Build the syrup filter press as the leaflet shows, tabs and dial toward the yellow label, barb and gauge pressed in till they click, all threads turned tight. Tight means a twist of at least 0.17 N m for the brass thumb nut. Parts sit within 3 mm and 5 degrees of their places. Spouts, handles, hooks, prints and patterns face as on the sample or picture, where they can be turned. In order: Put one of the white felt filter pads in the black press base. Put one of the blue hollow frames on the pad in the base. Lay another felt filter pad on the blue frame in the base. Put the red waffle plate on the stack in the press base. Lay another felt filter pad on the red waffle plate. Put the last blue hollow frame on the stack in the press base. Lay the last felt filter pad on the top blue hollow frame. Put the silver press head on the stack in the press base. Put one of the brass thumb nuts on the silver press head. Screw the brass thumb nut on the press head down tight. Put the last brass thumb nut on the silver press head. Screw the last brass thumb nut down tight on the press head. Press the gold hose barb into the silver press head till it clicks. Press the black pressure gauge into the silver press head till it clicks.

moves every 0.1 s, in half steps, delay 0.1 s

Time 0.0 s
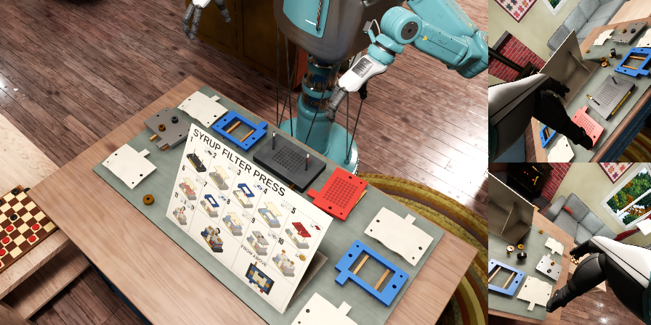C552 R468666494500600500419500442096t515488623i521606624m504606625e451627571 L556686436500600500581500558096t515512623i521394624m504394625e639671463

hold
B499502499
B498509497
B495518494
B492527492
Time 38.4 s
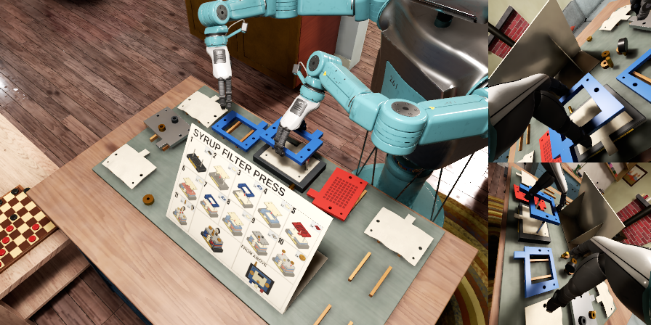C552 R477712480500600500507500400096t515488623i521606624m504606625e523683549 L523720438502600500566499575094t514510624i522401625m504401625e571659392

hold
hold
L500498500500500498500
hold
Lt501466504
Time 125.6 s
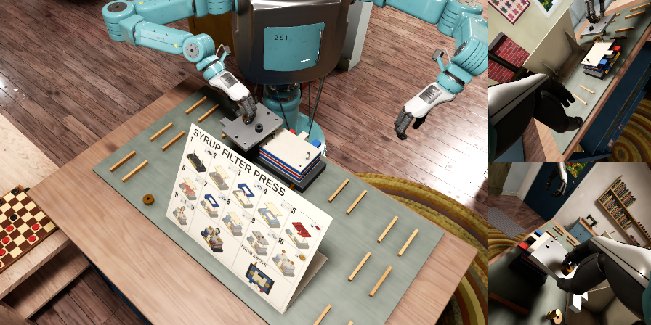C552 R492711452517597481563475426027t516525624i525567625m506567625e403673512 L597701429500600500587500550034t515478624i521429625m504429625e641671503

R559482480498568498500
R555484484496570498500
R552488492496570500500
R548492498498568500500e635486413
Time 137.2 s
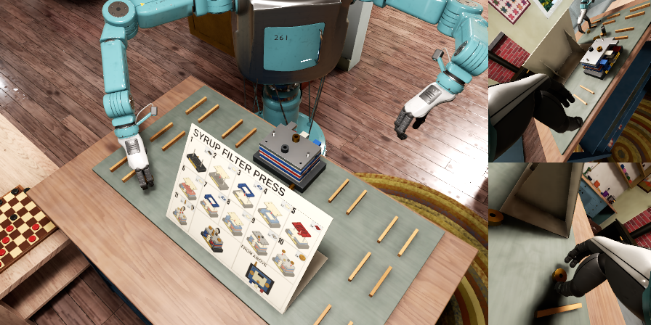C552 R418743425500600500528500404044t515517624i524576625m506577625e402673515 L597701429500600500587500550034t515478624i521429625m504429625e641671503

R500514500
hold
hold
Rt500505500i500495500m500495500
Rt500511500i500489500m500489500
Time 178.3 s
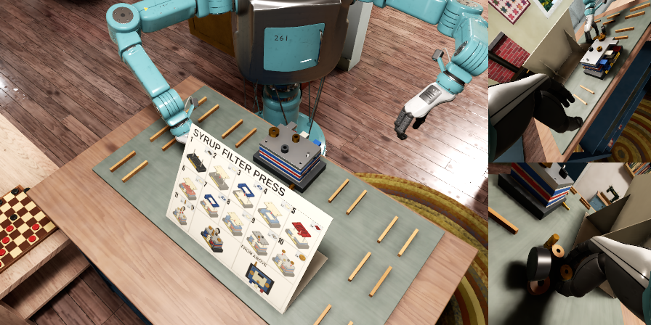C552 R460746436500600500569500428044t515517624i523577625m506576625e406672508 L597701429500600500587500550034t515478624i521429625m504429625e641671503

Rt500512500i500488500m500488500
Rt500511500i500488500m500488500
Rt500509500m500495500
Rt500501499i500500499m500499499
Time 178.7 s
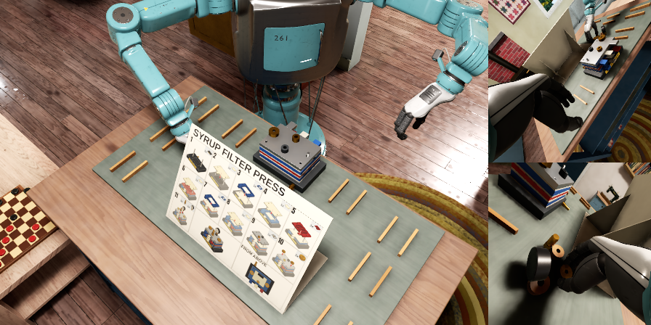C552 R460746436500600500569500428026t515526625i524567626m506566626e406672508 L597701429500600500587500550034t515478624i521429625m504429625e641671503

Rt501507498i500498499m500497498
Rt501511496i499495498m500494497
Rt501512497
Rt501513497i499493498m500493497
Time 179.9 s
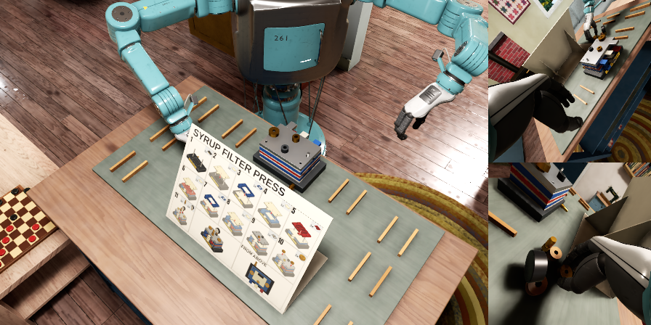C552 R460743436500600500569500428024t515527624i524566625m506565625e405671509 L597702429500600500587500550034t515478624i521429625m504429625e641671503

R533414515500496500500
R563418522502494500500
R595432518502492500500
R618448504500490500500
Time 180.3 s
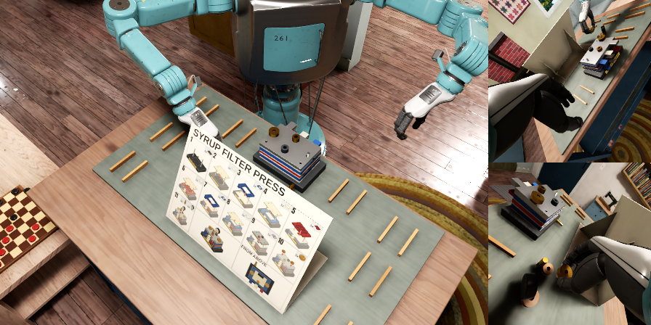C552 R467726438500600500571500429024t515527624i524566625m506565625e405666510 L597701429500600500587500550034t515478624i521429625m504429625e641671503

R631460489500488500500e563458424
R631464475500488500500e583454417
R629466463500486500500e593462419
R628470459500484498500e599480424
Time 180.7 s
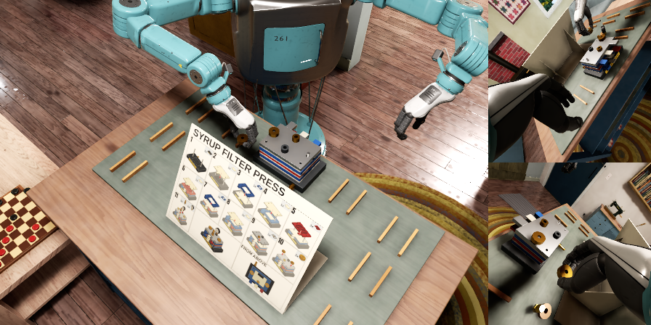C552 R492717437499600500576501435024t515527624i524566625m506565625e417658495 L597702429500600500587500550034t515478624i521429625m504429625e641671503

R624482455500482498500e605492430
R616494454500480498500
R600504462498482500500
R577514473498488500500
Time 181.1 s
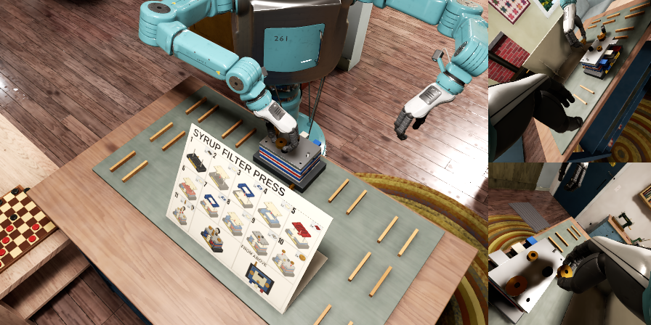C552 R518713428500600501584501445024t515527624i524566625m506565625e439655481 L597702429500600500587500550034t515478624i521429625m504429625e641671503

R551516482498492498500
R531512487
R512506492
R504502498
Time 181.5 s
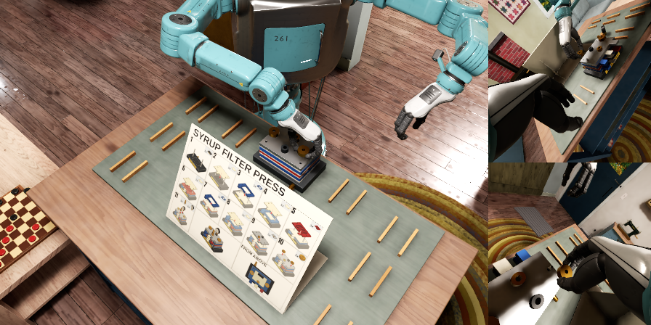C552 R531715424500600501587500451024t515527624i524566625m506565625e451659475 L597701429500600500587500550034t515478624i521429625m504429625e641671503

hold
R500500500
hold
hold
R500500500
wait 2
R508502510500498502500
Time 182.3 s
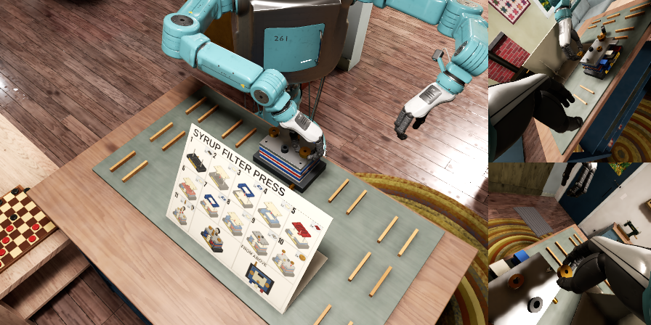C552 R531716423500600500587500451024t515527624i524566625m506565625e451660475 L597702429500600500587500550034t515478624i521429625m504429625e641671503

R515506521
R519510525498498502500
R515514521498498500500e502492502
R508514512
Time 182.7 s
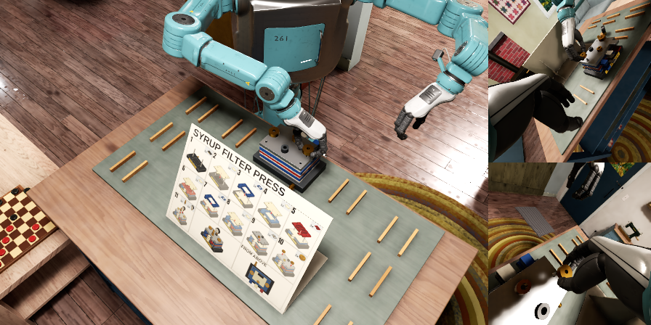C552 R534717427499600499588500452024t515527624i524566625m506565625e452659475 L597701429500600500587500550034t515478624i521429625m504429625e641671503

R502512504
R500514502t502513497i499494499
R500512500
R500510500
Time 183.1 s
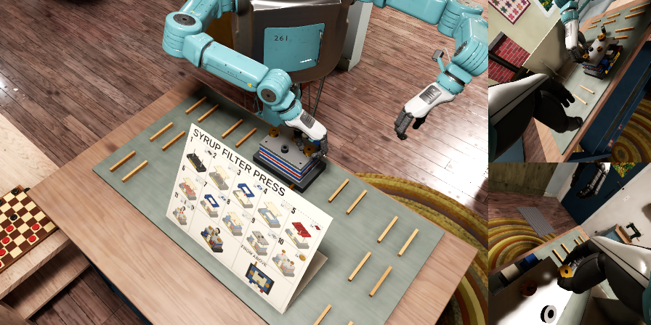C552 R535720428500600499588500453024t516527624i524566625m506565625e452659475 L597702429500600500587500550034t515478624i521429625m504429625e641671503

R500508500
R500506500
hold
hold
R500502500500530502500
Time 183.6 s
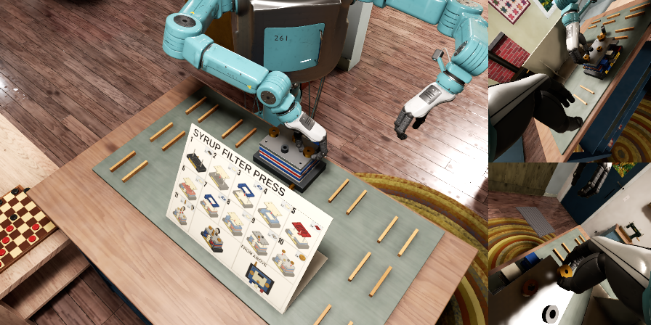C552 R535721428500600499588500453024t516527624i524566625m506565626e452660475 L597701429500600500587500550034t515478624i521429625m504429625e641671503

R500502500500560502500
R500504502500578500500e524460505
R500502500500582500500e524494497
R500502500500586500500
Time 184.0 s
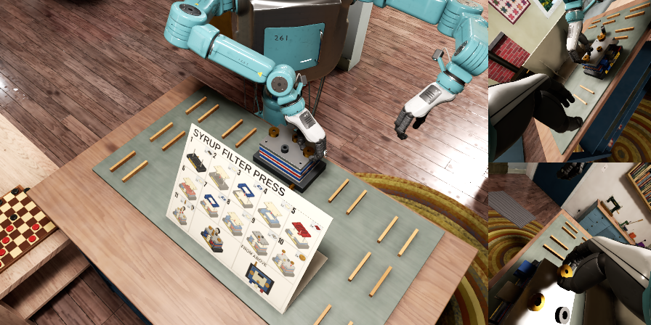C552 R534722428499600500561500421024t516527624i524566625m506565626e455653476 L597701429500600500587500550034t515478624i521429625m504429625e641671503

R500502500498586500500
R502502500498576500500t501508498i499496499m500495498
R500502500500546500500t500502500i500499500m500499500
R500502500t500499500i500501500m500501500
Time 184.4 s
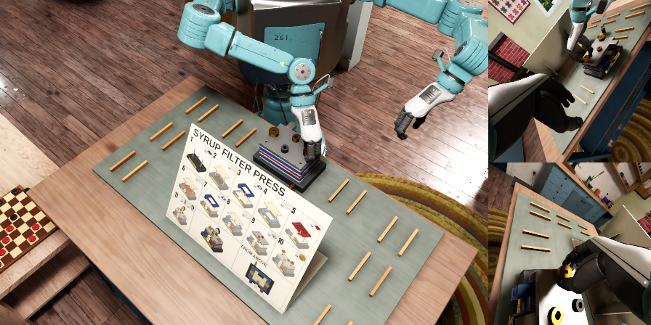C552 R534722428499600499511499401024t515526624i524566625m506565625e464652475 L597702429500600500587500550034t515478624i521429625m504429625e641671503

Ri500502500m500502500
Rt501499500i500503500m500502500
Rt500498500i500503500m500503500
Rt500493500i500506500m500508500
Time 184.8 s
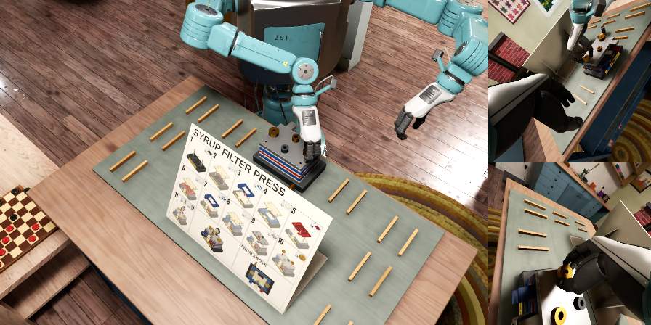C552 R534722428499600500508500400029t516525624i524569626m506567626e466653475 L597702429500600500587500550034t515478624i521429625m504429625e641671503

Rt500494500m500507500
Rt500497500m500504500
hold
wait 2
R500496500488500500500t500497500i500503500m500503500
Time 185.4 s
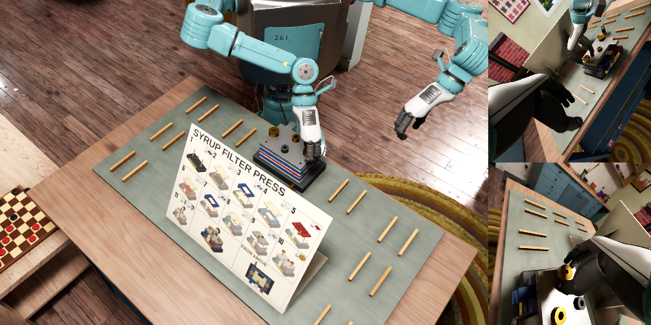C552 R534722428499600500508500400040t515519624i524574626m506574626e466653475 L597701429500600500587500550034t515478624i521429625m504429625e641671503

R500492498476500497500t500494500i500506500m500506500e500486504
R500492492470500497500
R505492486470500497500
R515494483480500497500
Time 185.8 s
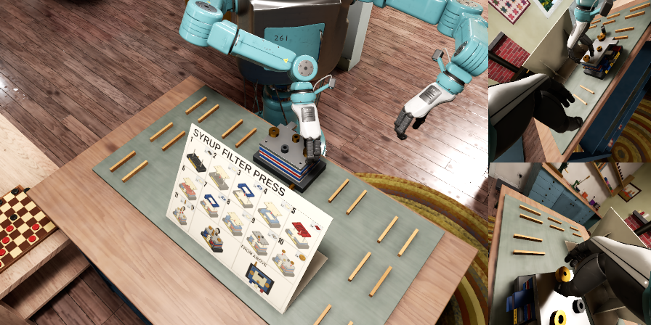C552 R534721427500599486508487401049t515515624i524579626m507579626e465651475 L597702429500600500587500550034t515478624i521429625m504429625e641671503

R525498481
R527500475
R521502471t501505500
R507502466t500507500
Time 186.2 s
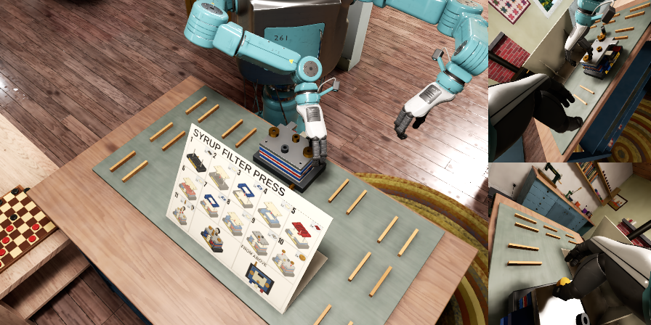C552 R539720423501598478508478403057t516508624i524580626m507580626e469652475 L597701429500600500587500550034t515478624i521429625m504429625e641671503

R493502468t498507500
R479500473
R469502481t497504500
R462502493t495501500e462512499
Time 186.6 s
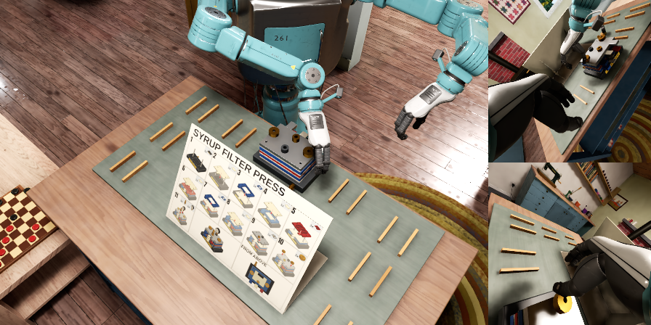C552 R539720417501597478507478403049t518516625i524580626m507580626e470654474 L597702429500600500587500550034t515478624i521429625m504429625e641671503

R462504507t495498500e454512500
R467504519t495495500e460504502
R479502527t497493500e474492505
R493500532t499493500e488492504
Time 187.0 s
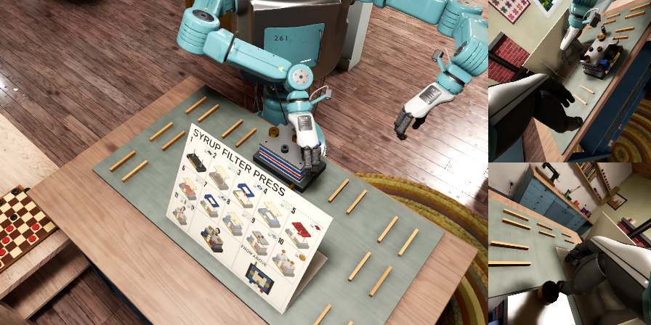C552 R531720417501598478507478403046t514519624i524580626m507580626e462656474 L597702429500600500587500550034t515478624i521429625m504429625e641671503

R507500532t501494500
R519502527t502498500
R529502519t503500500
R536500507t504501500
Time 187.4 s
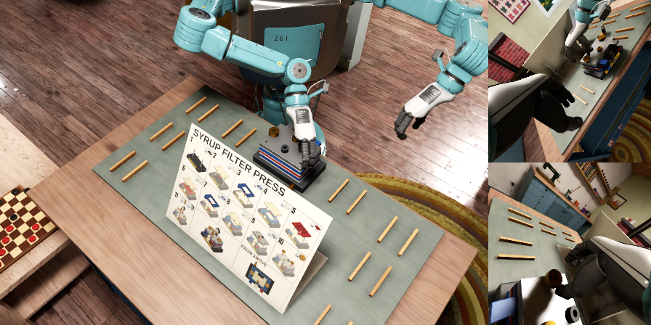C552 R532720423501597478508478403053t511512624i524580626m507580626e462655474 L597702429500600500587500550034t515478624i521429625m504429625e641671503

R538500495t505502500
R533500481t506504500
R521502471500500500500t504506500
R507500466t502506500
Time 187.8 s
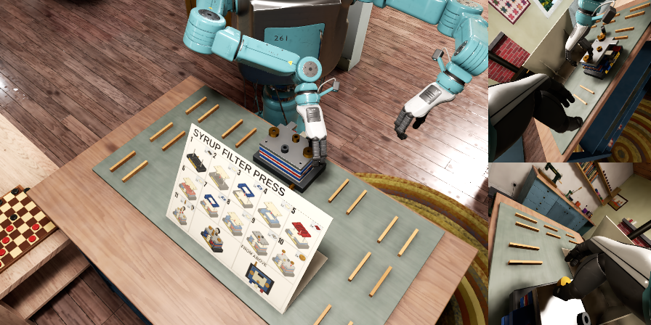C552 R539720423501598478508478403056t516509624i524580626m507580626e468656474 L597701429500600500587500550034t515478624i521429625m504429625e641671503

R493500468t500506500e502500500
R481500473t499505500
R471500479t497503500
R462502491t495501500
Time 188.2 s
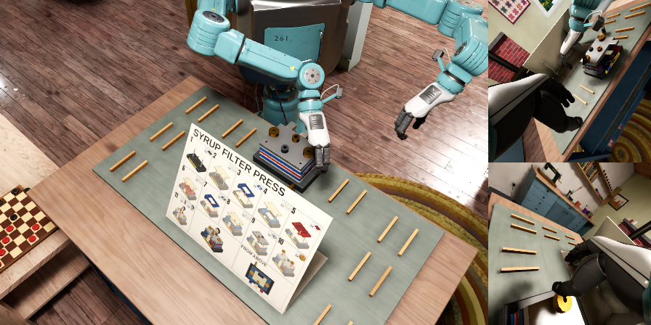C552 R539720417501598478508478403050t520516624i524580626m507580626e469656473 L597701429500600500587500550034t515478624i521429625m504429625e641671503

R462504503t494498500
R467504519t494495500
R477502527t495493500
R491502532t497492501
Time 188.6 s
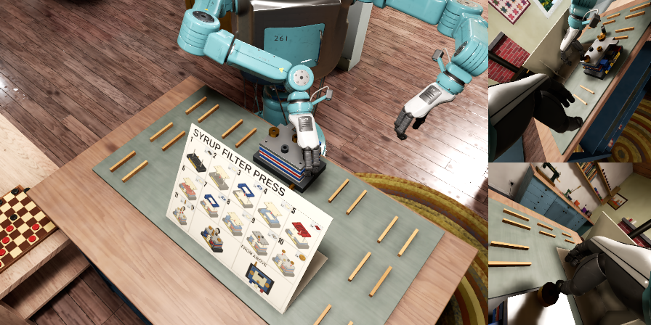C552 R532720417501598478507478403045t515520624i524580626m507580626e462656474 L597702429500600500587500550034t515478624i521429625m504429625e641671503

R505500532t499493501
R519500529t500495500e516490501
R527500521t502500500
R534500509t504501500
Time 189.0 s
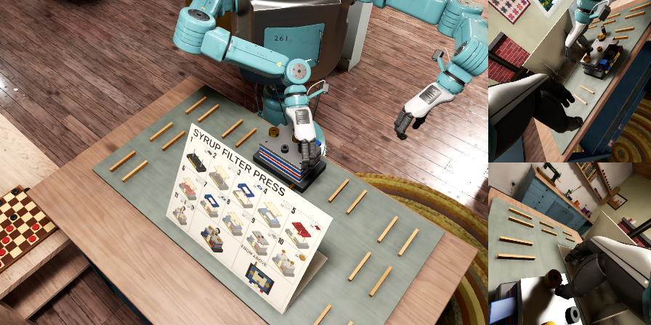C552 R532720423501598478508478403053t511512625i524580626m507580626e461655474 L597701429500600500587500550034t515478624i521429625m504429625e641671503

R536502497t505503500
R533500483t506504500
R523500473t505506500
R509500466t502507500
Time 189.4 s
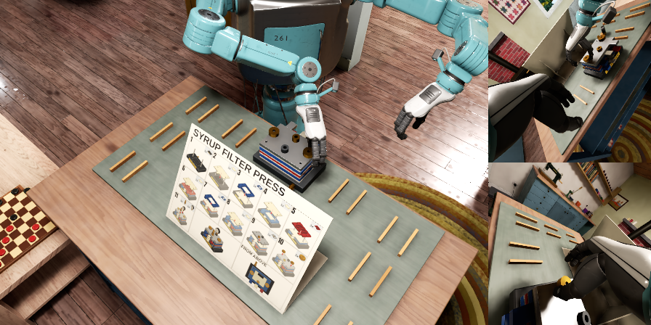C552 R539721423501598478508478403056t515509625i524580626m507580626e468656474 L597701429500600500587500550034t515478624i521429625m504429625e641671503

R495502466
R483502471
R473500479t498503500e482496501
R464500491t496501499
